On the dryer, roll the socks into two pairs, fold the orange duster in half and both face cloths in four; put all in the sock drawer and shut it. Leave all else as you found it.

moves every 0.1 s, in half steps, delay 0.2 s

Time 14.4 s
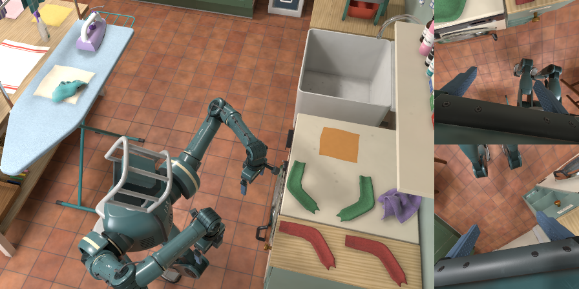C552 R493850408500600500561500579110e435808361 L535862483499600500439499421110e502823548

hold
B500501500
B500503500
B500507500
B500510500
B501514500
B501516500
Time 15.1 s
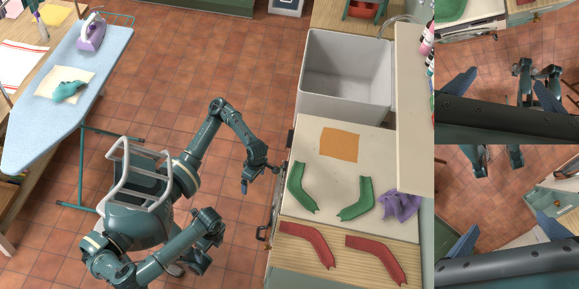C552 R494850410500600500561500579110e436808363 L536862484499600500439499421110e503823550

B501519500
B500522500
B500526500
B501528500
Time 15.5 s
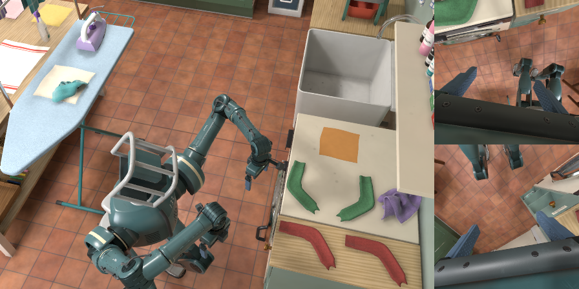C552 R498850415500600500561500579110e442808369 L540862490499600500439499421110e508823556

B501530501
B501532501
B501534500
B501536500
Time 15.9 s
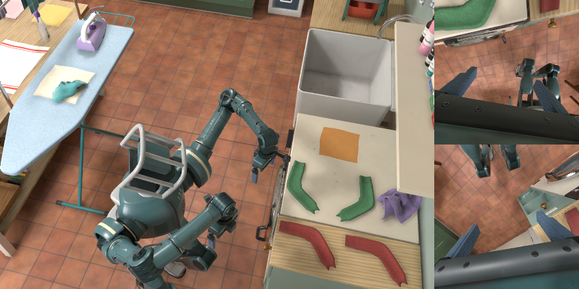C552 R506851425500600500561500579110e450808379 L548862499499600500439499421110e516823566

B501537500
B502538500
B502539500
B501540501
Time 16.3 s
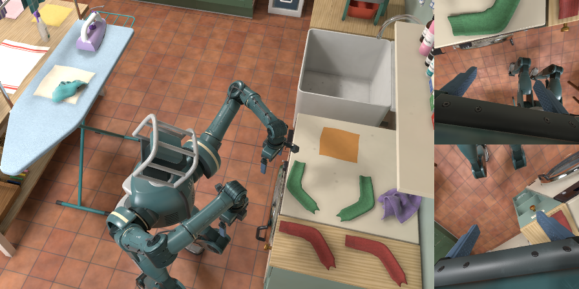C552 R516850437500600500561500579110e460808391 L558862511499600500439499421110e526823578

B501540501
B501540500
B501539500
B501539500
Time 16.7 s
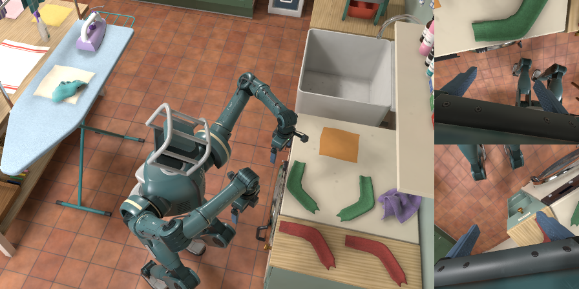C552 R527850451500600500561500579110e471808405 L569862525499600500439499421110e537823592

B501538500
B501537500
B501535500
B502534501
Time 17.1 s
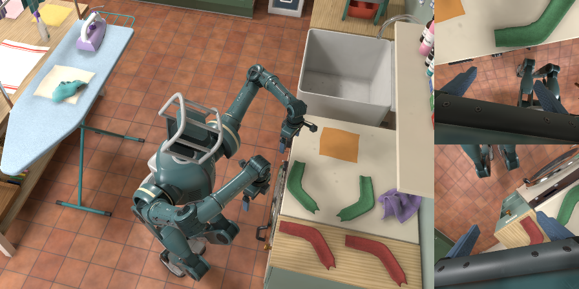C552 R538850463500600500561500579110e481808417 L579862538499600500439499421110e547823605

B501532501
B501530500
B501527500
B501524500
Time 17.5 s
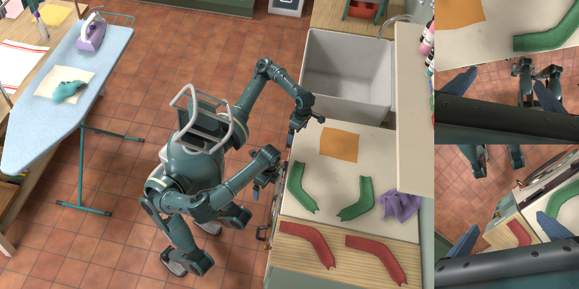C552 R547851474500600500561500579110e490808428 L589862549499600500439499421110e556823615

B501522500
B500519500
B500516500
B500513500
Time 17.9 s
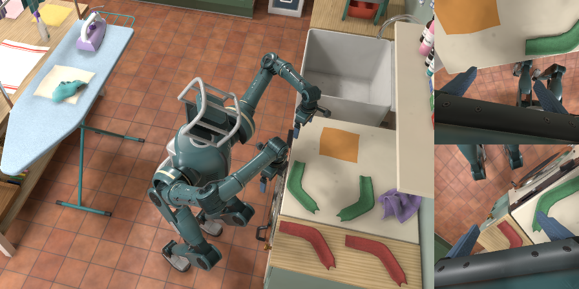C552 R553850482500600500561500579110e496808436 L595862557499600500439499421110e562823623

B501510500
B501506500
hold
hold
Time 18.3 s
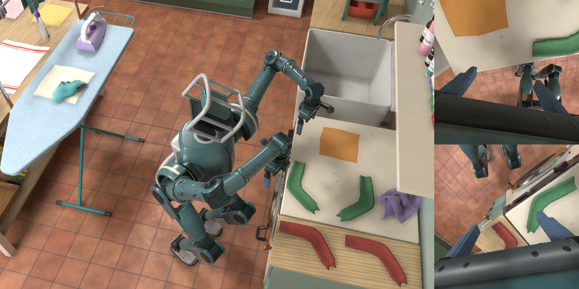C552 R557850486500600500561500579110e499808439 L598862561499600500439499421110e565823626

hold
R500492500e500492500 L500492500e500492500
R500476500e500476500 L500478500e500476500
R500460500e500462500 L500462500e500462500
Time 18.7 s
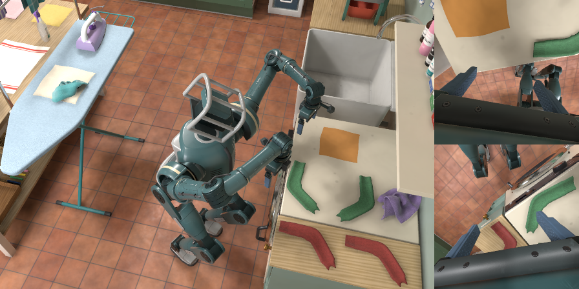C552 R557850486500600500561500579110e499808439 L598862561499600500439499421110e565822626

R500454500e500456502 L500454500e500456500
R500456500e500458502 L500454500e500456500
R500464500e500460498 L500462500e500460500
R500478500e500472498 L500478500e502474502
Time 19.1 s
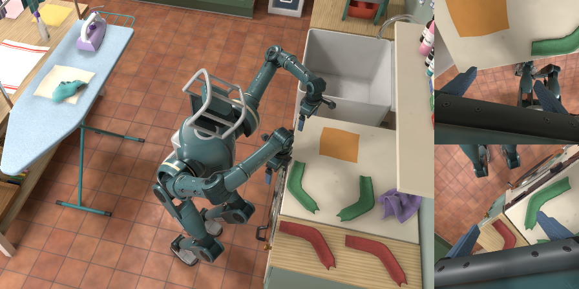C552 R557842486500600500561500579110e499799439 L598853561499600500439499421110e565814626

R500494500
hold
hold
hold
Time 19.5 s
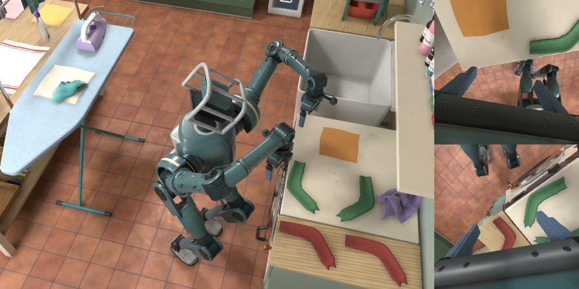C552 R557838486500600500561500579110e499796439 L598850561499600500439499421110e565810626

L500498500500500500464
L500500500498496502500
L500500500499490506500
L498500498497482510500
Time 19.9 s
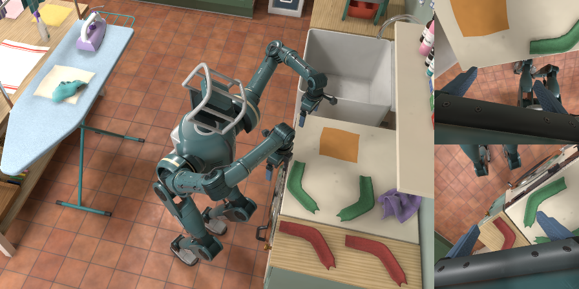C552 R557838486500600500561500579110e499796439 L598849561499600499439499421099e565811626

L498500496496478515500
L497502494496474517500
L497504494494472517500
L497506494494472517500
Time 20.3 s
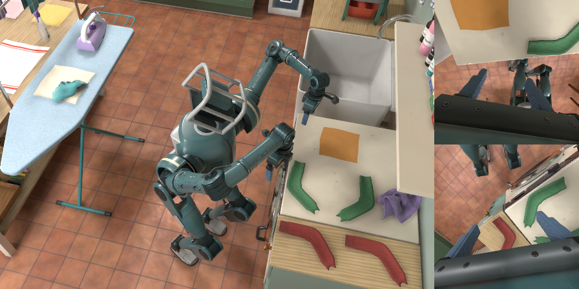C552 R557838486500600500561500579110e499796439 L598850560490599496451492413074e566810625

L497506492494472517500
L497506490496470519500
L497508490494470519500
L497508490494472517500
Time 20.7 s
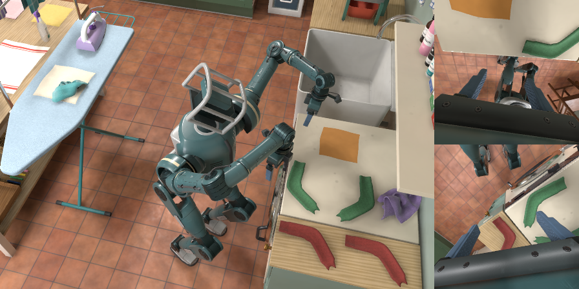C552 R557838486500600500561500579110e499796439 L597851559479597489472484405074e567810625

L497510488494472517500
L496510486494472519500
L496512486494470519500
L496514486496470517500
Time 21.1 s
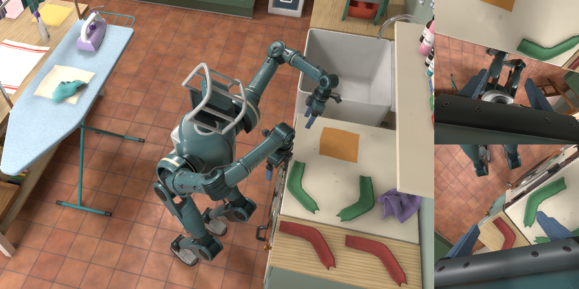C552 R557838486500600500561500579110e499796439 L597853556470593480496478403074e567812626

L496514486496472517500
L496514486494472517500
L498516484494470517500
L498518484494470517500e501526512
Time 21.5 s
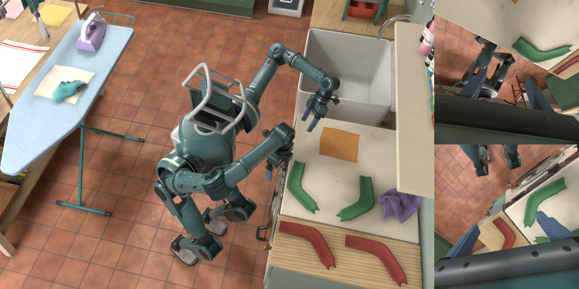C552 R557838486500600500561500579110e499796439 L596856553463588470520475405074e568815628

L498518482494472519500e508538513
L498520482494472519500e504534514
L498522482494472517500
L498522482494472517500
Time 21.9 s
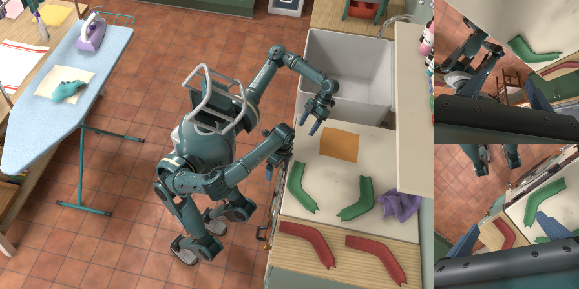C552 R557838486500600500561500579110e499796439 L595859550460581458543476413074e568822630

L498522482494470517500
L498524482496470517500e489508509
L498526480496470519500e493512509
L500528480494472519500e493512509
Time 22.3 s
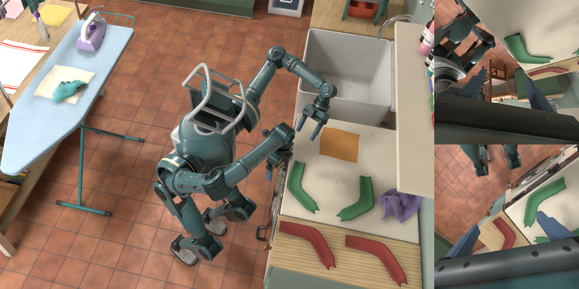C552 R557838486500600500561500579110e499796439 L595864546460574446563479426074e566823632

L500528480494472517500e493510509
L500528480494470517500e491512509
L499530478494470517500e493506507
L500534480494470517500e493510507
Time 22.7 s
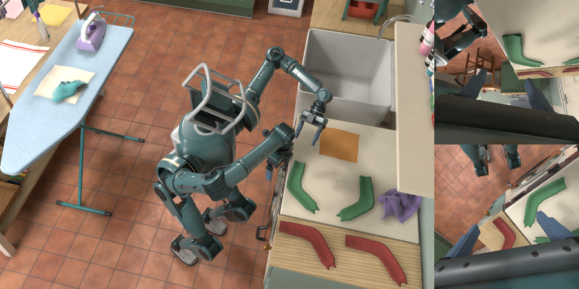C552 R557838486500600500561500579110e499796439 L594870541463567435580487441074e565826634

L498534480496472517500e495510507
L497536478496474517500
L499540478495478513500
L497556476497488508500
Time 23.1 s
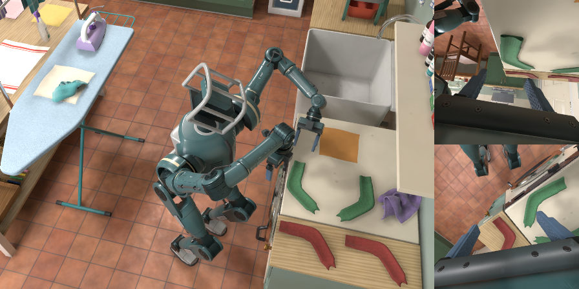C552 R557838486500600500561500579110e499796439 L594877536470560426592496460074e564828635

L495568476
L496562480
L496546484
L499522492
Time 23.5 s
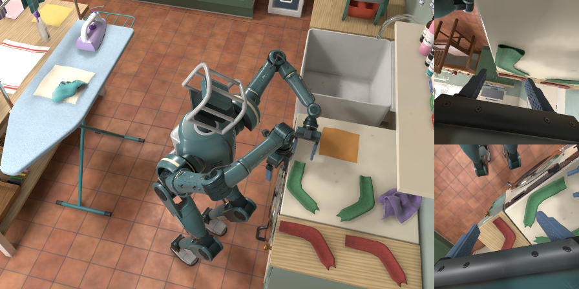C552 R557838486500600500561500579110e499796439 L593889531473557422594501467074e569833633

L500508498
hold
hold
hold
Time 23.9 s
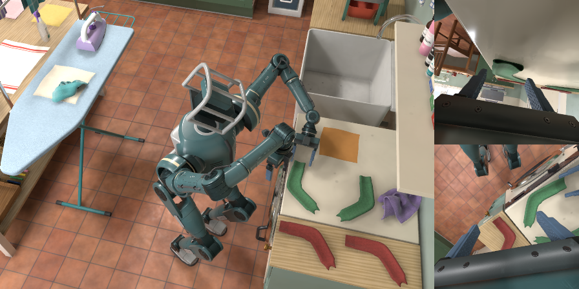C552 R557838486500600500561500579110e499796439 L592894530473557422594500467074e570835633

L500502500
L500504500
L500506500
L500506500
L500506500
L502506502
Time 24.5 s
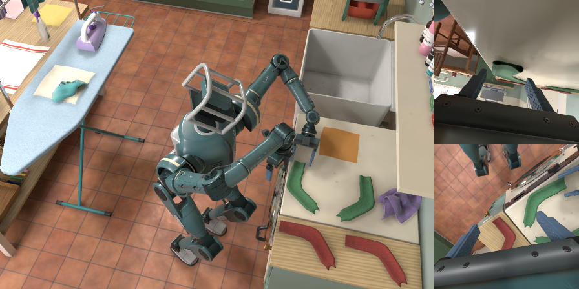C552 R557838486500600500561500579110e499796439 L592895530473557422594500467074e571836633

L502506502
L500506500
L500506500
L500506500
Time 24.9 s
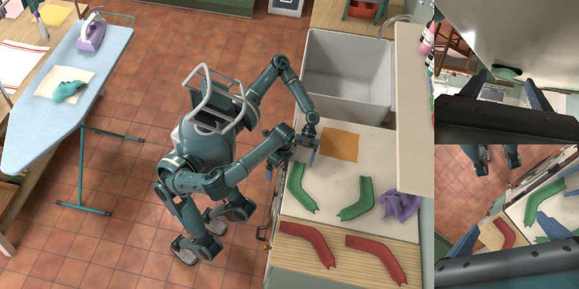C552 R557838486500600500561500579110e499796439 L593896530473557422594500467074e571836633

L500506500
L500506500
L500506500
L500506500
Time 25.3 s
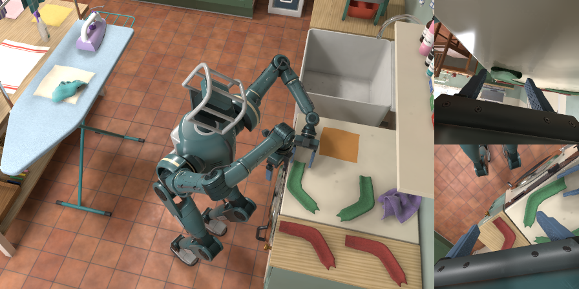C552 R557838486500600500561500579110e499796439 L593897530473557422594500467074e571837633

L500506500
L500506500
L500500500
hold
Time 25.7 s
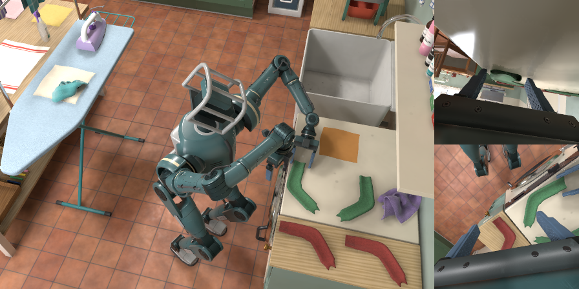C552 R557838486500600500561500579110e499796439 L593898530473557422594500467074e572837632

hold
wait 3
L500500500500500500496
hold
L500500500500500500496
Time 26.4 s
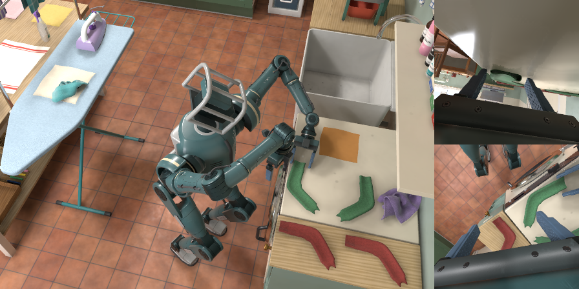C552 R557838486500600500561500579110e499796439 L593898530473557422594500467070e572837632

hold
L500500500500500500496
hold
L500500500500500500496
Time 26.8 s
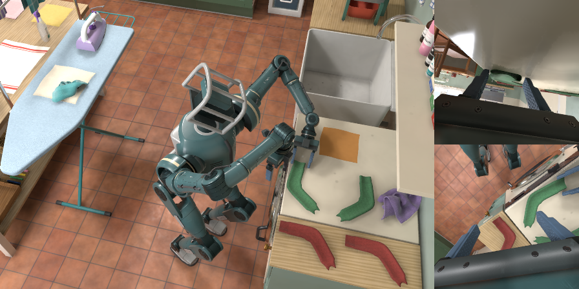C552 R557838486500600500561500579110e499796439 L593898530473557422594500467062e572837632

hold
L500500500500500500496
hold
L500500500500500500496
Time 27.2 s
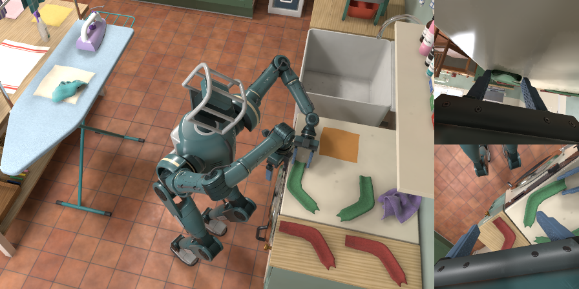C552 R557838486500600500561500579110e499796439 L593898530473557422594500467054e572837632

hold
L500500500500500500496
hold
L500500500500500500496
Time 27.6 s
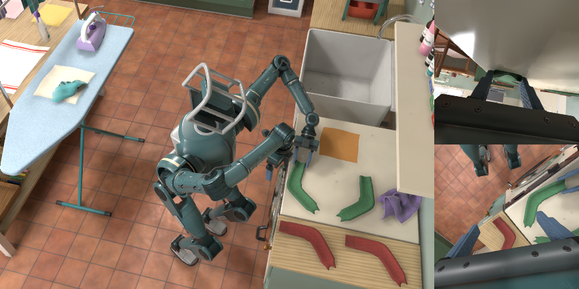C552 R557838486500600500561500579110e499796439 L593898530473557422594500467046e572837632

hold
L500500500500500500496
hold
L500500500500500500496
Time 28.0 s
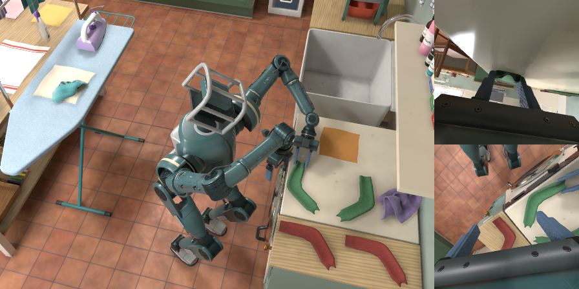C552 R557838486500600500561500579110e499796439 L593898530473557422594500467038e572837632

hold
L500500500500500500496
hold
L500500500500500500496
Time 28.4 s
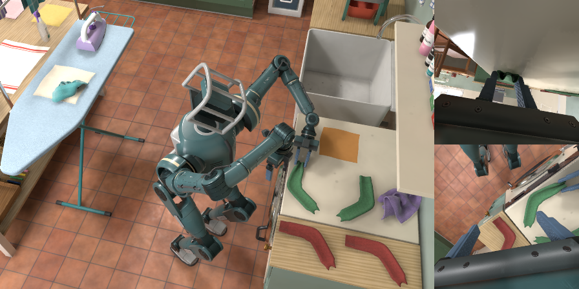C552 R557838486500600500561500579110e499796439 L593898530473557422594500467030e572837632

hold
L500500500500500500496
hold
L500500500500500500496
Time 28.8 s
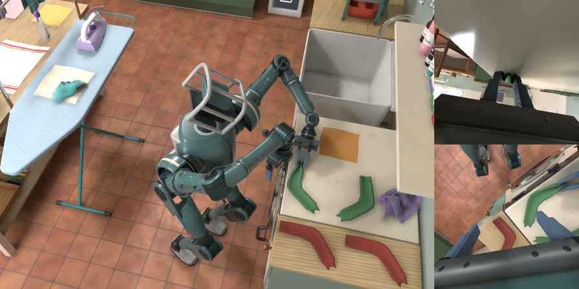C552 R557838486500600500561500579110e499796439 L593898530473557422594500467022e572837632

hold
L500500500500500500496
hold
L500500500500500500496
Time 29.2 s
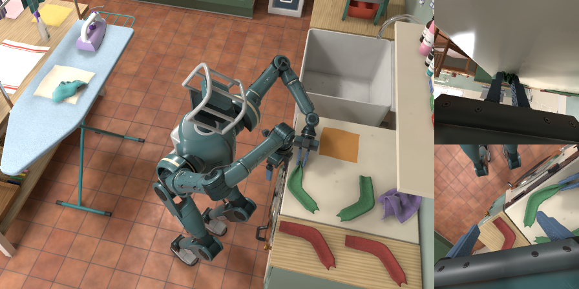C552 R557838486500600500561500579110e499796439 L593898530473557422594500467014e572837632

hold
L500500500500500500497
hold
L500500500500500500497
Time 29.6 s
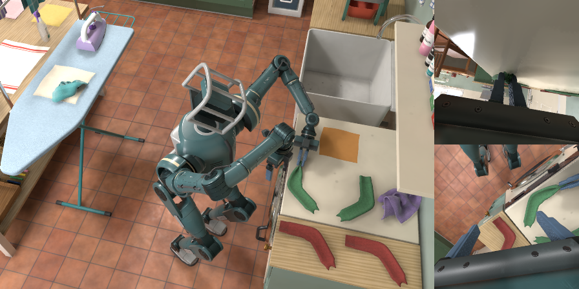C552 R557838486500600500561500579110e499796439 L593898530473557422594500467006e572837632

hold
hold
hold
L502488496
L501474488500498500506
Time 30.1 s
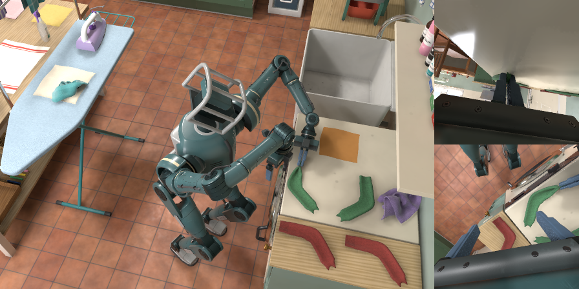C552 R557838486500600500561500579110e499796439 L593898530473557422594500467005e572837632

L500456480
L501442474
L502432468
L504428465500500498500
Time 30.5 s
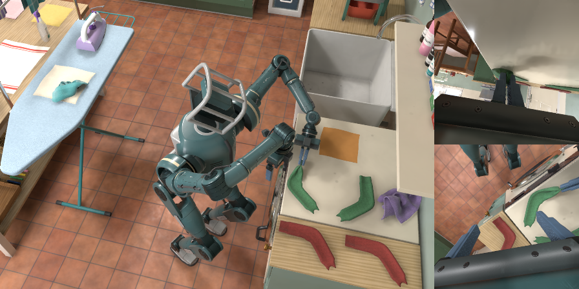C552 R557838486500600500561500579110e499796439 L593889526473557422595500468005e572837632

L506426463499504494500
L508424463497506490500
L509420461494510487500
L511418458492514483500
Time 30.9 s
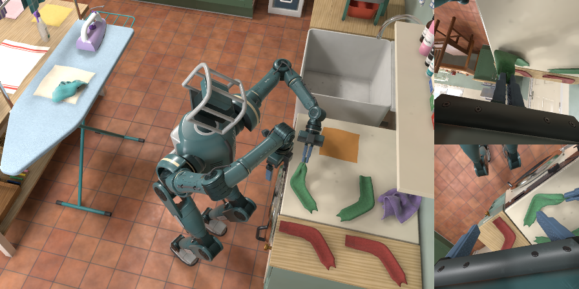C552 R557838486500600500561500579110e499796439 L594874519474558423594496465005e576844629

L513418458492516481500e559570433
L515418458491516479500
L515424460493516479500
L516432464493516479500
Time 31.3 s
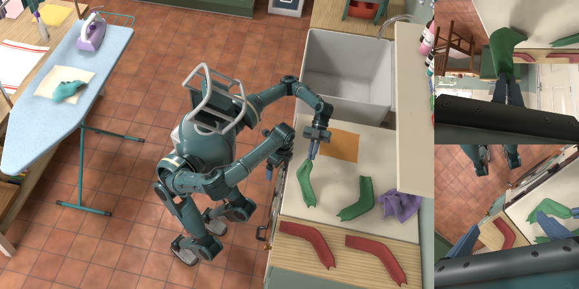C552 R557838486500600500561500579110e499796439 L597856510473557423588481456005e589858616

L515444470491516477500
L515458476491516477500
L514468480491516475500
L514472484491518473500
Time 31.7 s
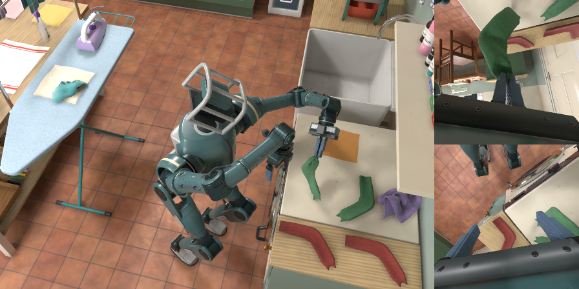C552 R557838486500600500561500579110e499796439 L600844503474558423577465447005e597860601

L514476486491520471500
L514478486491520471500
L513478488493520471500
L513480488493520471500
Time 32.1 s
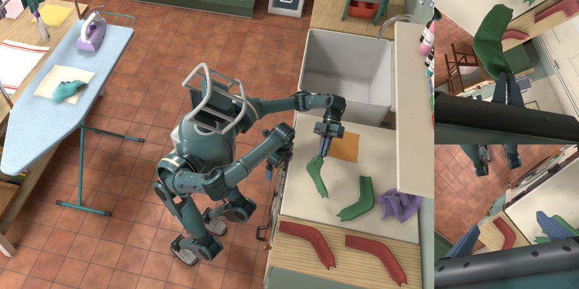C552 R557838486500600500561500579110e499796439 L603838500475558422560446441005e600859594

L511480491491520471500
L513482490491518471500
L513482490491518471500
L513484490491520471500
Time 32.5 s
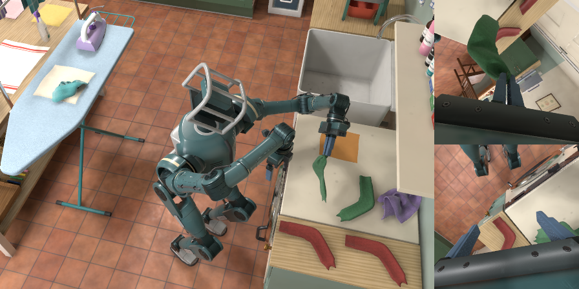C552 R557838486500600500561500579110e499796439 L606834497476558422538432437005e602857589

L511486491493520471500
L511488493493520471500
L511488493491520471500
L513490492491518471500
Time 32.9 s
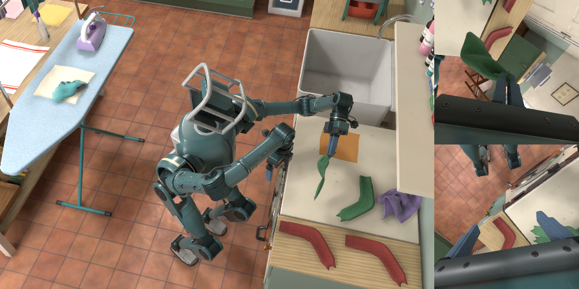C552 R557838486500600500561500579110e499796439 L609831495477559422512423438005e603856584

L515492490490518469500
L513492490491520471500
L513494490491520471500
L515496490493520471500
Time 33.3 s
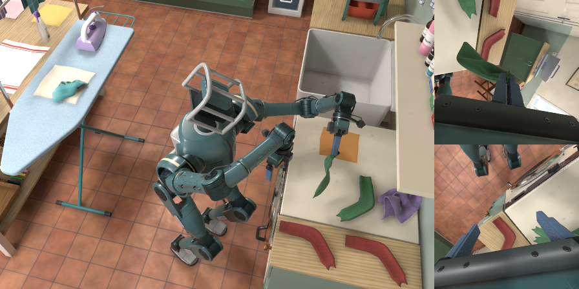C552 R557838486500600500561500579110e499796439 L611829494478558421486418444005e603855581

L515498488493520471500
L517500488493518471500
L517502488493518471500
L517500488494520470500
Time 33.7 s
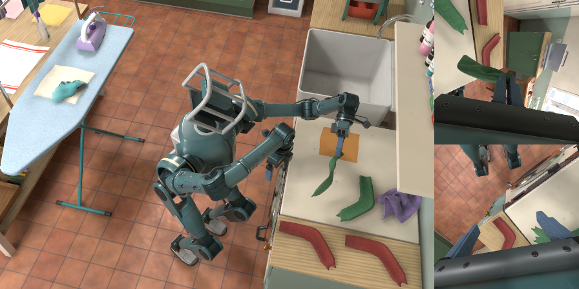C552 R557838486500600500561500579110e499796439 L615829491480558421461421452005e604855578

L517500488494520468500
L517500488492520469500
L517500488493520471500
L519500488493518471500
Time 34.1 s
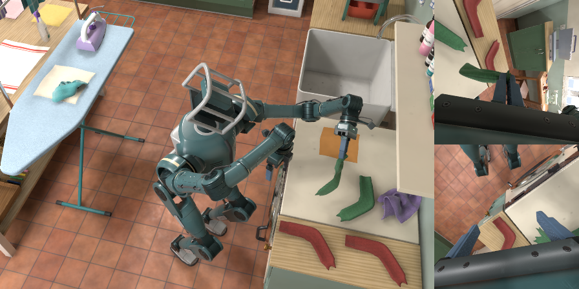C552 R557838486500600500561500579110e499796439 L618829489481558421438430464005e604854575

L519500488494518470500
L519500488494520470500
L519500488492520469500
L519500488493518471500
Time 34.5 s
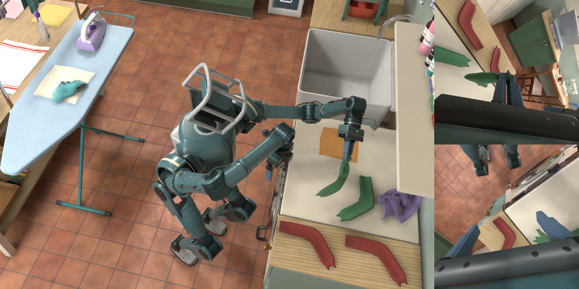C552 R557838486500600500561500579110e499796439 L622829486482559421420444477005e604853571

L519500488494518470500
L519500488494520468500
L521500487492520469500
L521500487493520471500
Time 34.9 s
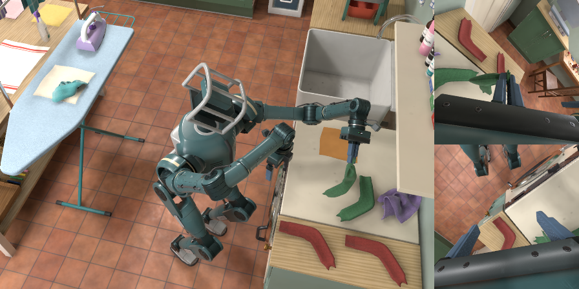C552 R557838486500600500561500579110e499796439 L626829483483559421407463492004e605852568

L521500487493520471500
L521500487494518470500
L521500487495518472500
L519500488495516474500
